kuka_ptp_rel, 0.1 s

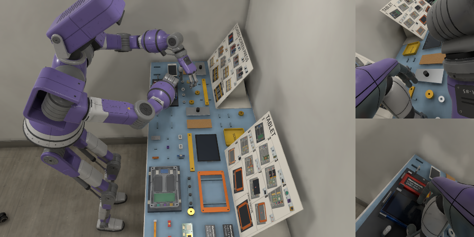R joints 77 -12 -84 58 76 -49 -28, 387 272 18, -7 3 -100, -1 100 3, 30, tips 16 16 108, 16 79 109, 6 45 63, -10 43 56. L joints 50 51 -23 97 74 -72 -28, 504 264 121, 0 0 -100, -67 74 0, 64, tips 15 -7 125, 24 -86 125, 7 -86 125, -10 -40 66. Torso joints 476. Base. Camera 429 -907 1112, 2 68 -74, 100 -2 0

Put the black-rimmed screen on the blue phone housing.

R: PTP_REL {A1 -0.02, A2 -0.05, A3 -0.13, A4 -0.18, A5 0.20, A6 0.12, A7 -0.13}
R: GRIP(15.3)
L: PTP_REL {A1 -0.06, A2 -0.04, A3 -0.04, A4 -0.10, A5 -0.02, A6 0.05, A7 -0.07}
L: GRIP(64.2)
